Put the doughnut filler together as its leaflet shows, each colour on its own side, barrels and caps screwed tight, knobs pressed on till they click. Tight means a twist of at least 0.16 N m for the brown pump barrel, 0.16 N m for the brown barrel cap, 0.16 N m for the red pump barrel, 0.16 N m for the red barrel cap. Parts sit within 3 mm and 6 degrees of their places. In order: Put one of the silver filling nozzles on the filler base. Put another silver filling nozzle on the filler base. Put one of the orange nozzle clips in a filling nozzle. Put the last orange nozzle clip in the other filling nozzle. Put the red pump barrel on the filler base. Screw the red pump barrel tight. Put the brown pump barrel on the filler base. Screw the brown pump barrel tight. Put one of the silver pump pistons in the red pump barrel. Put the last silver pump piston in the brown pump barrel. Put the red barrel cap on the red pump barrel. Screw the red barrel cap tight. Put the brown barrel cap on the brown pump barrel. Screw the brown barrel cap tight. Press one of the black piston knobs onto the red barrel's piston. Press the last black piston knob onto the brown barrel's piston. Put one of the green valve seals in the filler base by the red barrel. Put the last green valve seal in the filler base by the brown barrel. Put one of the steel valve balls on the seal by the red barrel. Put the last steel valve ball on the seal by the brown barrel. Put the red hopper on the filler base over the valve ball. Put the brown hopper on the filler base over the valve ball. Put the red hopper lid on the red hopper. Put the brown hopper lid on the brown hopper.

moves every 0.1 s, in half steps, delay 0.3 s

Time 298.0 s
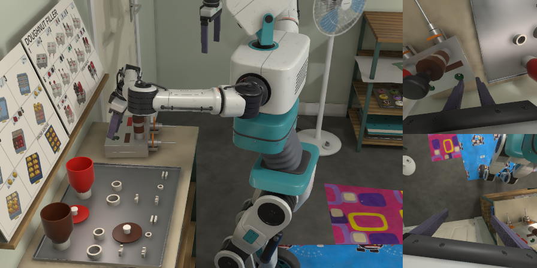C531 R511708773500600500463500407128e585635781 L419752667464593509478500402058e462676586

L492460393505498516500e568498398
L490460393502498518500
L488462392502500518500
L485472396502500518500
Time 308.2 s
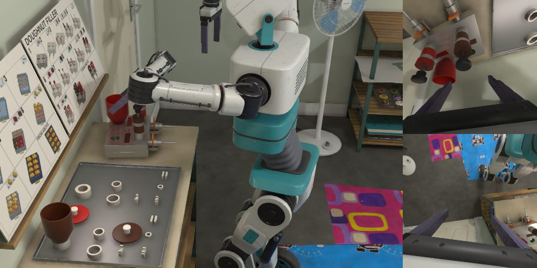C531 R511708773500600500463500407128e585635781 L423730683431570516478501403110e459671599

L495510385e560518389
L493512385e572522392
L493512385e584524399
L495512385
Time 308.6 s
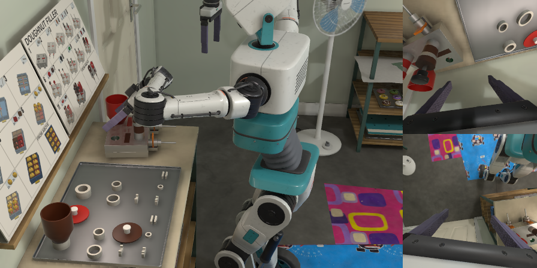C531 R511708773500600500463500407128e585635781 L422733657431570516478501403110e468675572

L495510385
L495512385
L493510385
L493510385
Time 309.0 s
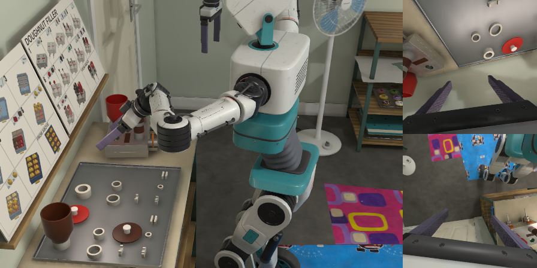C531 R511708773500600500463500407128e585635781 L421735631431570516478501403110e487680548

L493510385
L493512385e592524478
L493512385e580522487
L495510385e567516494
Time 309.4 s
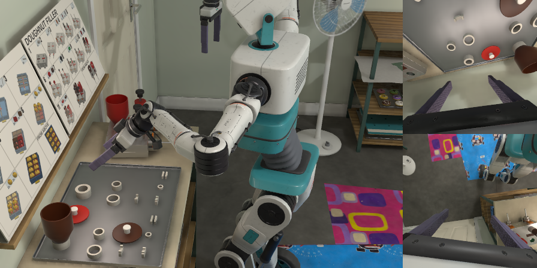C531 R511708773500600500463500407128e585635781 L419738602431570516478501402110e517688533

L495510385e555508497
L490512387e536502499
L482512390e520504500
L456514406e482498500
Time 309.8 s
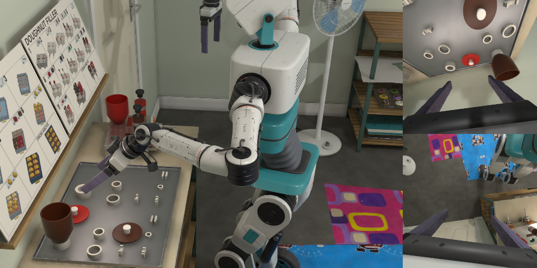C531 R511708773500600500463500407128e585635781 L418740576431570516478501402110e533692532

L434516430e444494503
L433514460
L447510485
L472506497
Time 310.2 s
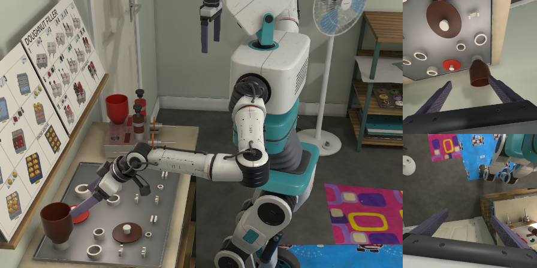C531 R511708773500600500463500407128e585635781 L413743556431570516478501402110e533692532

hold
hold
L500500502498500500500
hold
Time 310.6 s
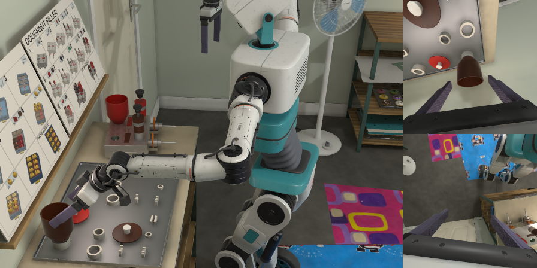C531 R511708773500600500463500407128e585635781 L402745550431570516478501402110e523690532

hold
L490510503
L480520504
L473526506
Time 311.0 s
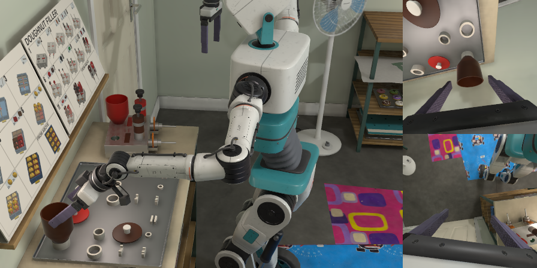C531 R511708773500600500463500407128e585635781 L402745550431571515478500402110e523690532

L473524506
L480520504
L486516503
L492508501
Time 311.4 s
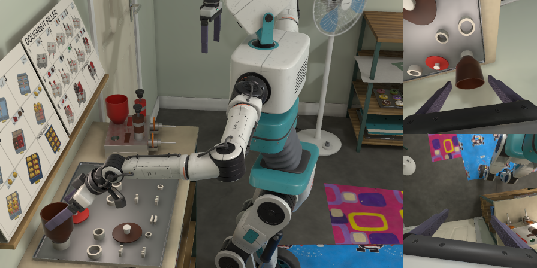C531 R511708773500600500463500407128e585635781 L398749551431571516478500402110e518689533

hold
hold
L500500502500500500460
L500500502500500500460
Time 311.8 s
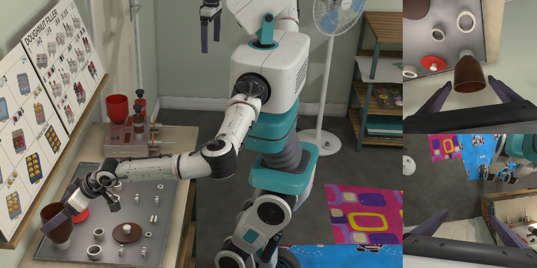C531 R511708773500600500463500407128e585635781 L394752552431571515478500402110e514688534

L500500500500500500460
hold
L500500500500500500460
L500500500500500500460
L500500500500500500490
